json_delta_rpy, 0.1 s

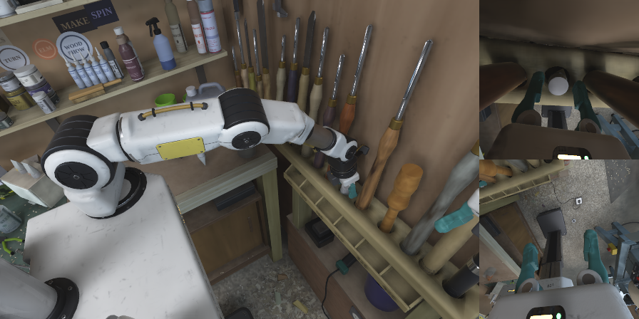R 456 -235 432, 0 0 -100, 0 -100 0, 72. L 621 94 91, 25 -4 -97, -15 -99 0, 44. Camera 189 -251 748, 23 68 -70, 88 -45 -15

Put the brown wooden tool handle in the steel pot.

{"left": {"position": {"x": -5.4, "y": 0.5, "z": 5.8}}}
